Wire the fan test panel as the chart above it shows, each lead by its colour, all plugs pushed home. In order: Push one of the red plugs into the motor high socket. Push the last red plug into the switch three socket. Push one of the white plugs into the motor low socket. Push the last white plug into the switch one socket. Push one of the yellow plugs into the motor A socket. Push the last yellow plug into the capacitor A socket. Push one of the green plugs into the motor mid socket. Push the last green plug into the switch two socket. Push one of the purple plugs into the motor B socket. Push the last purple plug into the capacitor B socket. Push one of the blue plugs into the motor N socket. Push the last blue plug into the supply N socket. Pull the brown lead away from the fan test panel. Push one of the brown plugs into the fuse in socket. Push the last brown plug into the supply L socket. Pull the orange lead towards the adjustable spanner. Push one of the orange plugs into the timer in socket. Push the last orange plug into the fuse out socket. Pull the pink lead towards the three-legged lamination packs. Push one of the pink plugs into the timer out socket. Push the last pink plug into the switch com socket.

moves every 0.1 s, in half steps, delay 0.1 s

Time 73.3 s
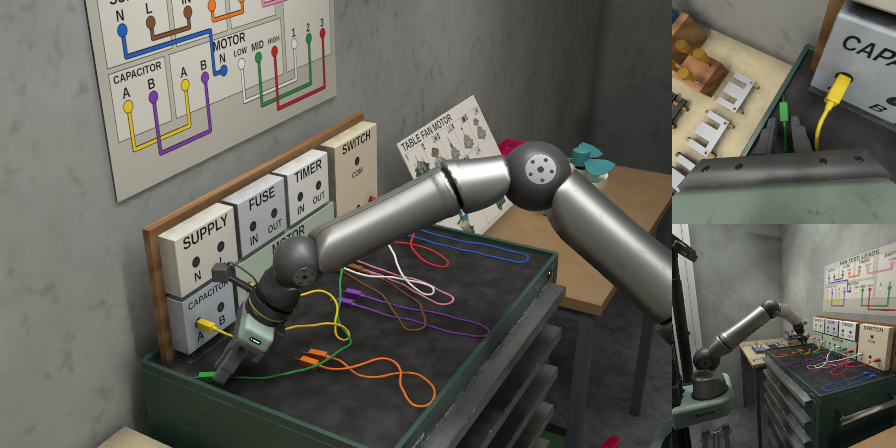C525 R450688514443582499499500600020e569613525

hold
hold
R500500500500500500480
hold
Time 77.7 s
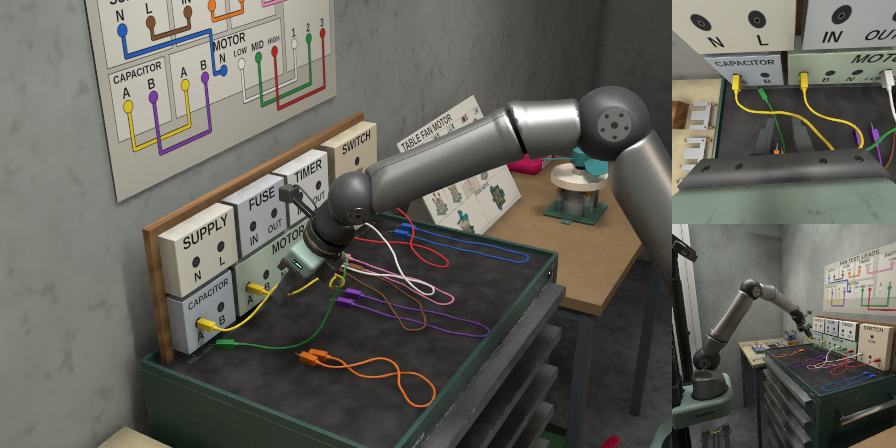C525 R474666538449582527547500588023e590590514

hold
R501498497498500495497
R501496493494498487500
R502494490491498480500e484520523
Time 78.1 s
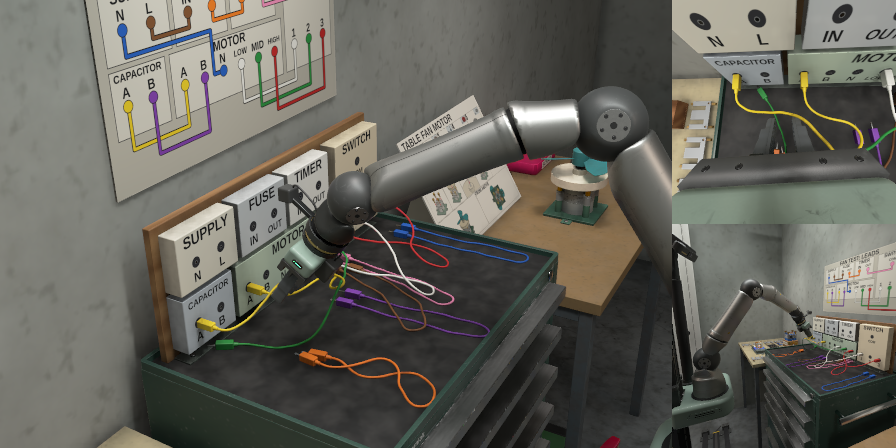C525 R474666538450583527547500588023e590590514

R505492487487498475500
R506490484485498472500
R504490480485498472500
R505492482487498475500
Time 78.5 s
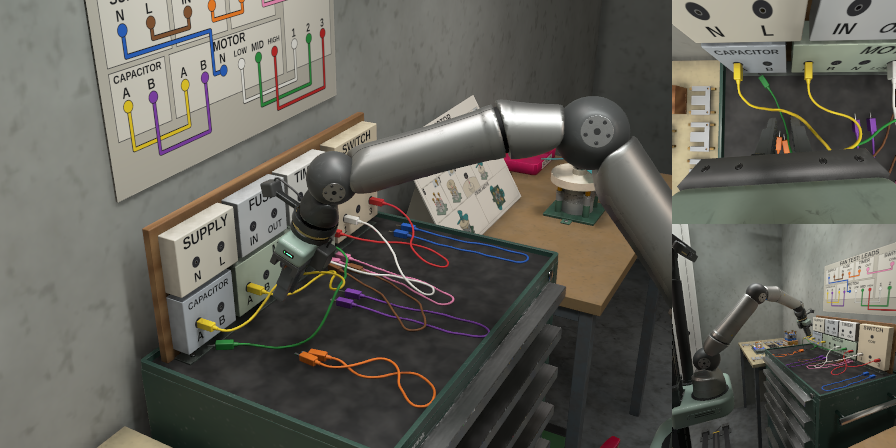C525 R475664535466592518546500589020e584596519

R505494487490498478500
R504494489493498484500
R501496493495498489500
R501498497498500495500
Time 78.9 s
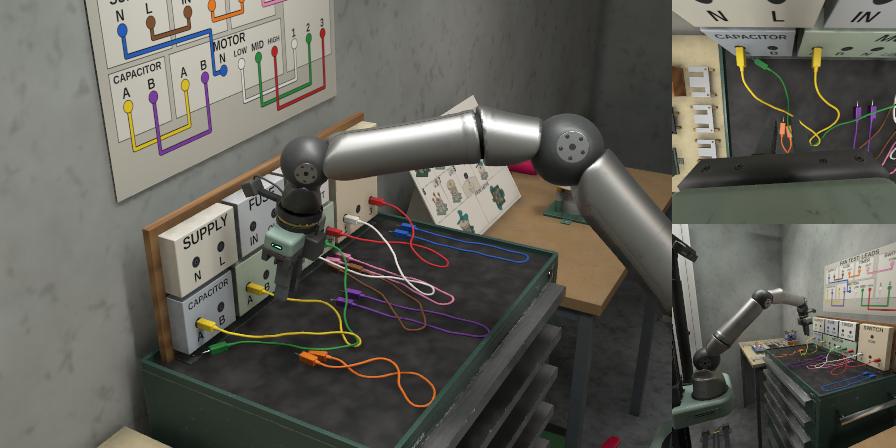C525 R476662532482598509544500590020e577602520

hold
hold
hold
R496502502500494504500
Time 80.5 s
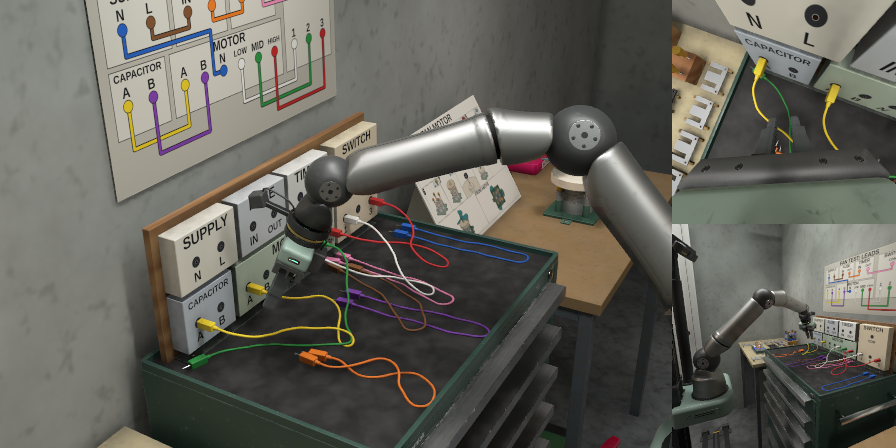C525 R469669535454589503509501600020e585601528

R478530505502486510500
R470548502501492506500
R465562500
R467560500
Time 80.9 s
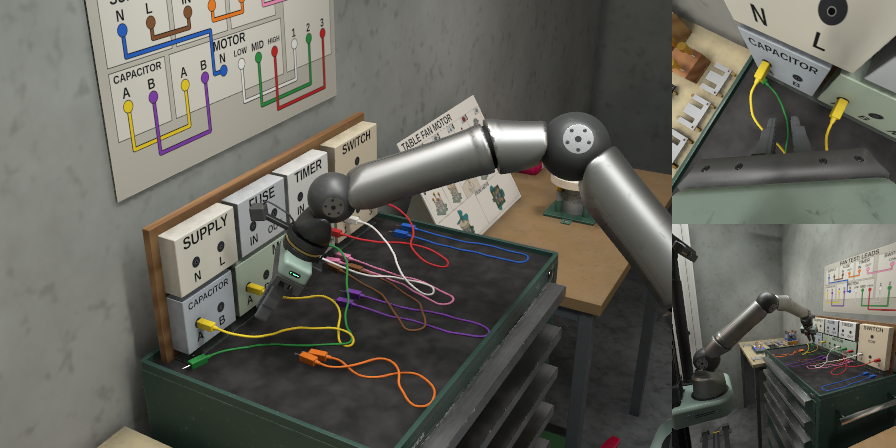C525 R465676537447585499499500600020e584606534

R476546500
R482534499
R485528500
R489516500
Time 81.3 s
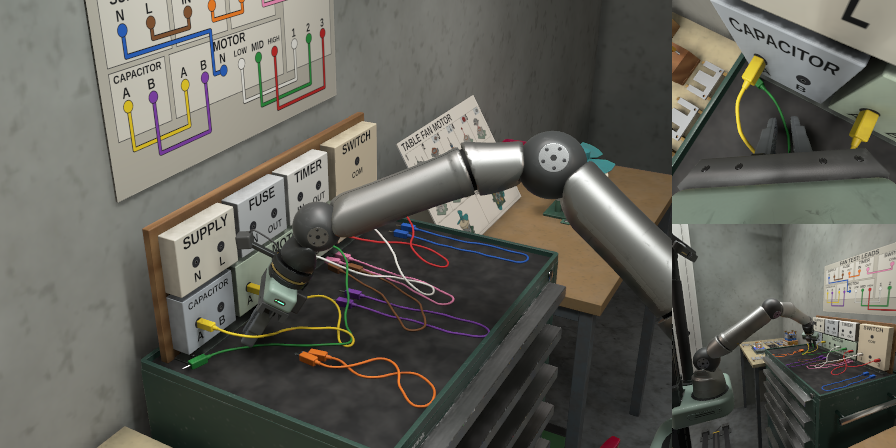C525 R458687536447585499499500600020e577613534

R496506500
hold
hold
R500500500500500500480
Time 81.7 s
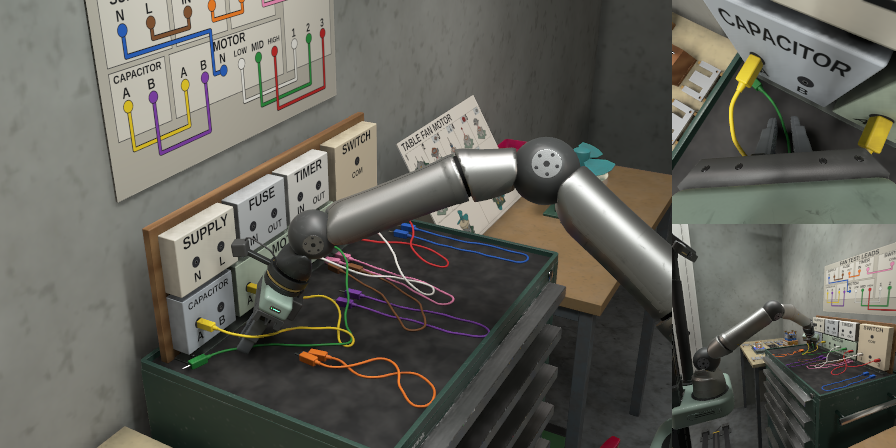C525 R457689536447585499499500600020e575615534

hold
hold
hold
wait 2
R514494502500494500500
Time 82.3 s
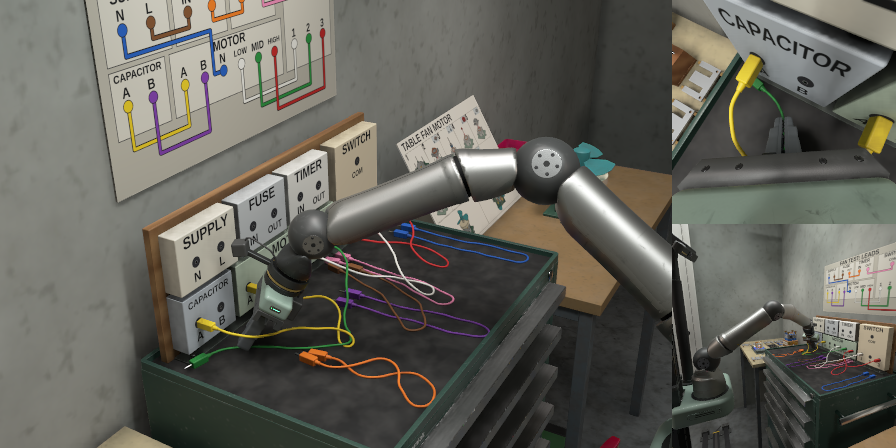C525 R457689536447585499499500600002e575615534

R528488505500488500500
R536484508500484500500
R538482507500484500500
R543470507
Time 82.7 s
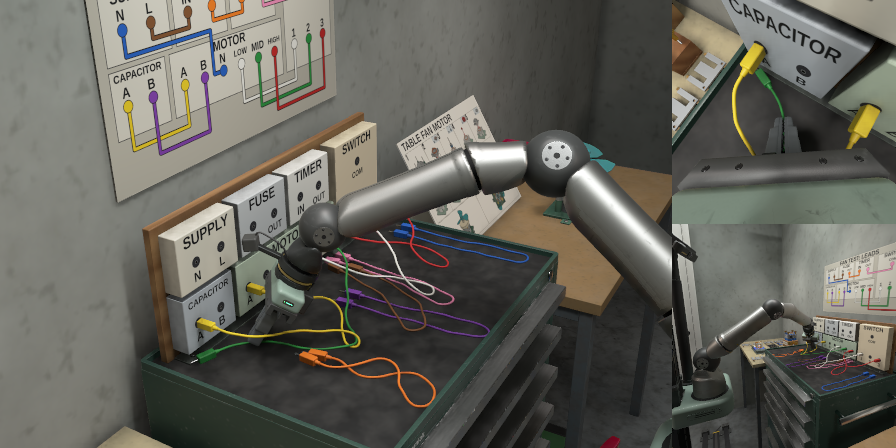C525 R462687537447585495491500600002e580613538

R547458507500502500500
R546448505500508500500
R545440506500512500500e548454485
R539432509499518498500
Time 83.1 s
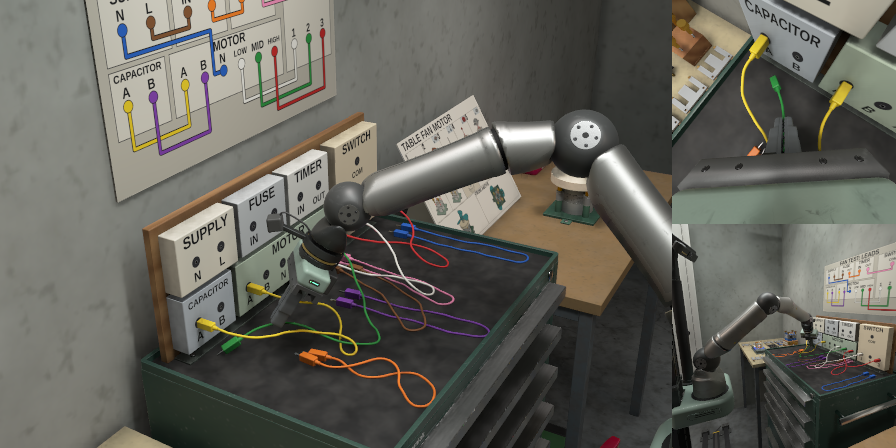C525 R472678539447585495490500600002e591605538

R535428510499524498500
R534426511500528500500
R536430517500530500500
R538448520500530500500
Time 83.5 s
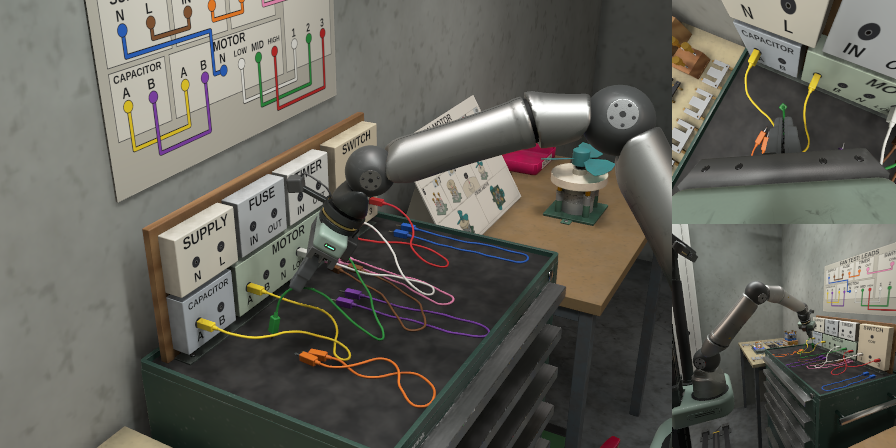C525 R481662541447585504508500600002e600593530

R538466525500530500500
R537476527500530500500
R537482529500532500500
R539486533502532499500
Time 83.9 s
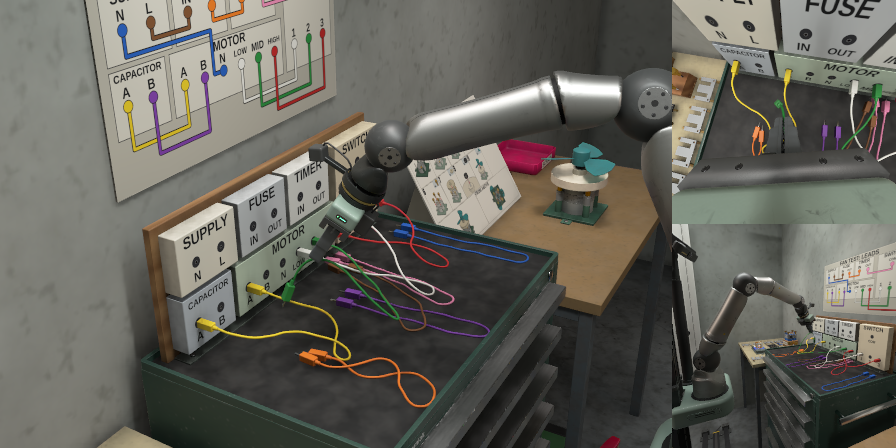C525 R489653546449585516531500595002e606586520

R541490532501532497500
R542492534500532500500
R543490533500532500500
R543490533500530500500
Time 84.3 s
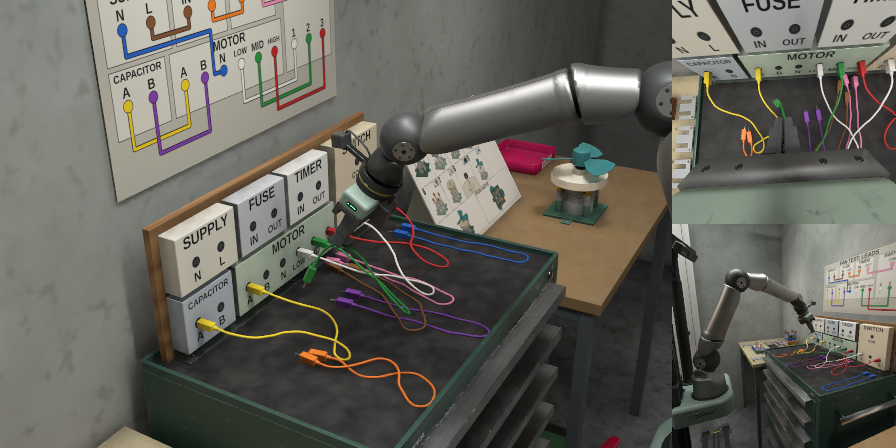C525 R498651554455585529554500584002e610582513

R541490532500530500500
R543490533500532500500
R545490532499532498500
R543490531499532498500
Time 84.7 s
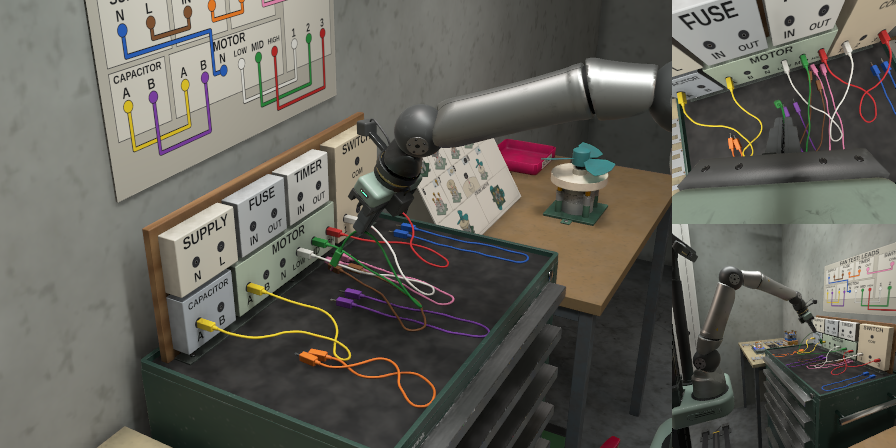C525 R508649561463585538573500569002e613579508

R543492531502532499500
R542492529502530499500e509496496
R537490527500526500500
R529494524500520500500
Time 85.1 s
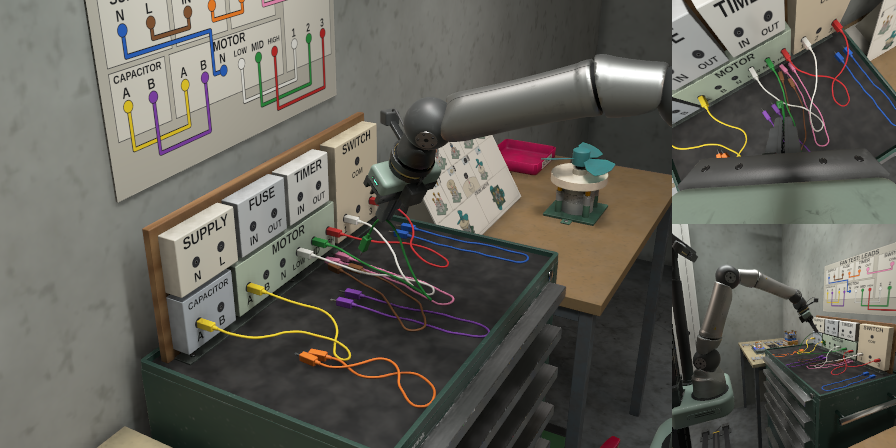C525 R518646568474585546587500549002e614578505

R519496513500514500500
R511498506500508500500
hold
hold
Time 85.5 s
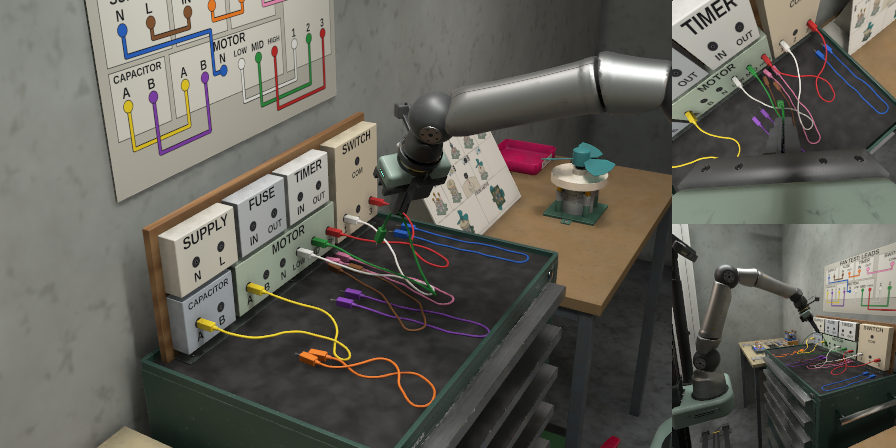C525 R523645571479585549592500539002e615578505

hold
hold
hold
hold
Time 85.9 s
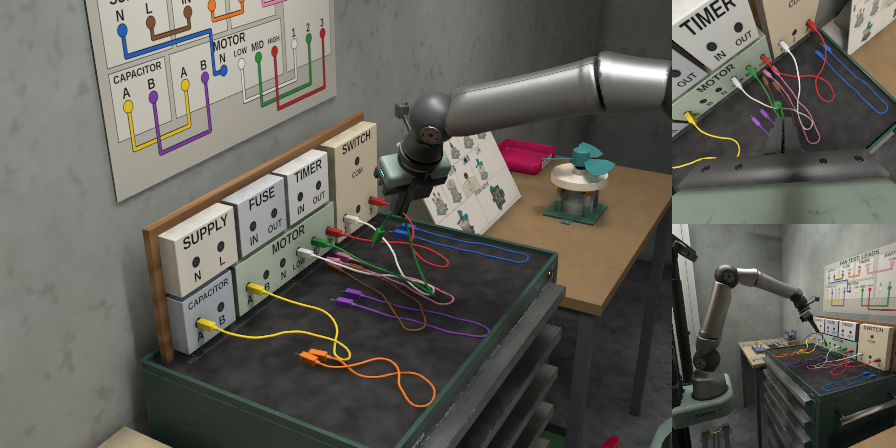C525 R523645571479585549592500539002e615578505

hold
hold
hold
hold
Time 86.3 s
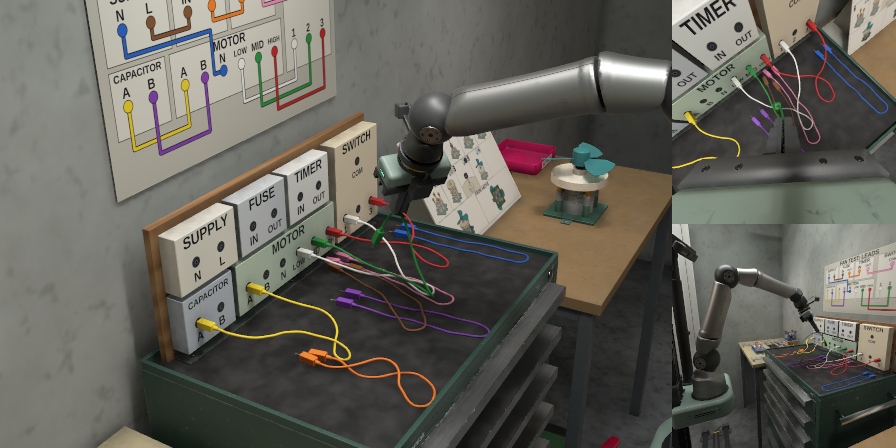C525 R523645571479585549592500539002e615578505

hold
hold
hold
hold
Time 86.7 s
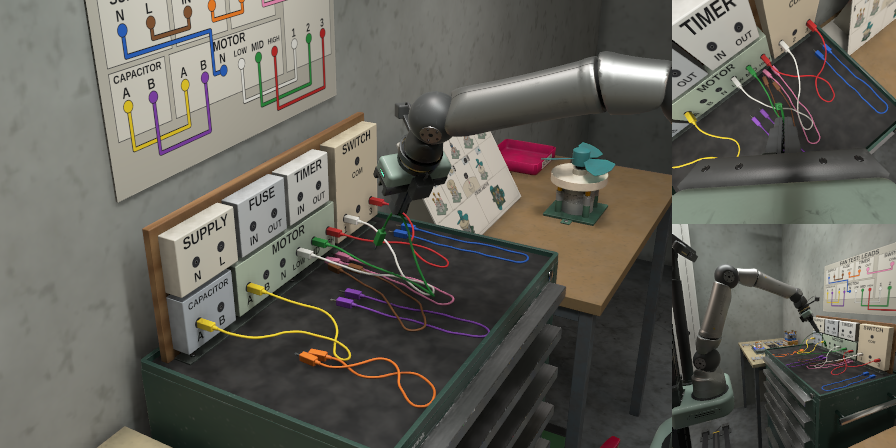C525 R523646571479585549592500539002e615578505

hold
hold
hold
hold
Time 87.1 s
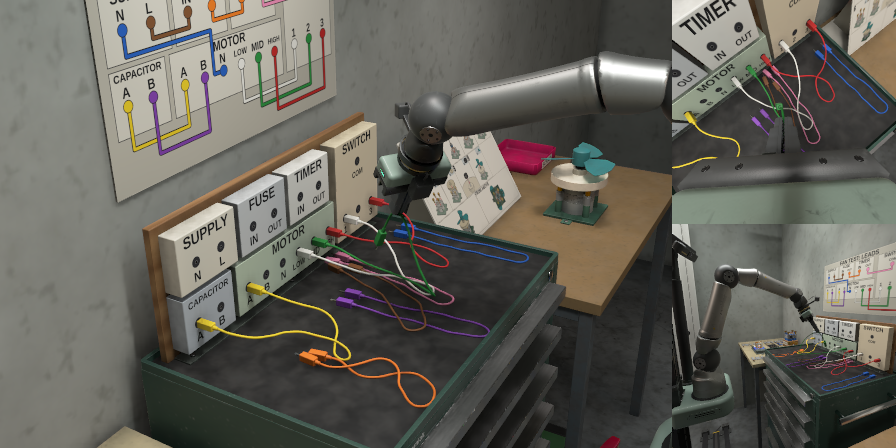C525 R523645571479585549592500539002e615578505

hold
hold
R514502507500508500500
R528508514500516500500
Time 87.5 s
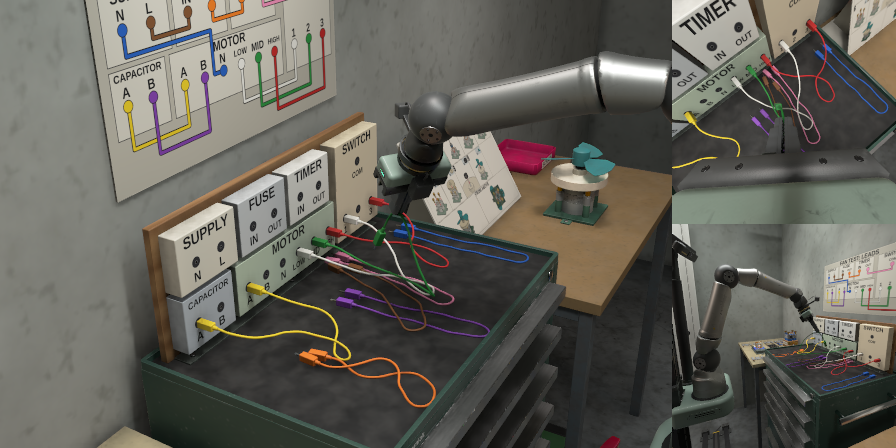C525 R523645571479585549592500539002e615578505

R541512519500524500500
R549516522500530500500
R555516524500532500500
R555516525499532498500
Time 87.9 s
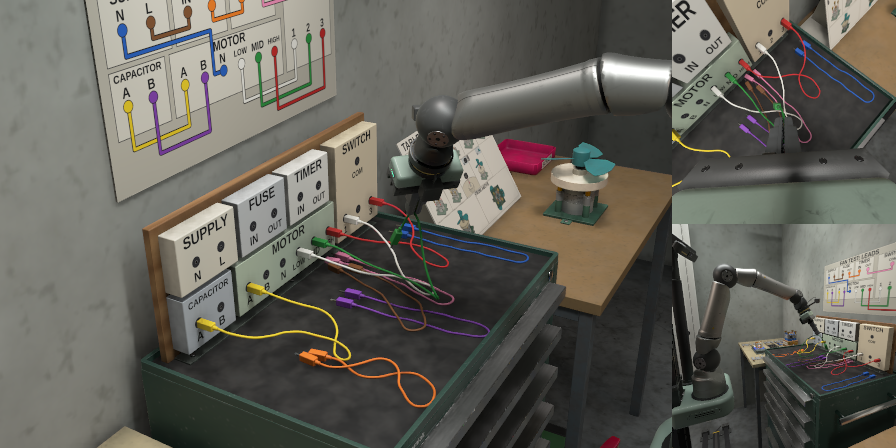C525 R531648575488585552597500522002e616577504

R555518525499532498500
R555518525502532499500
R555516524502530499500
R555518524500530500500
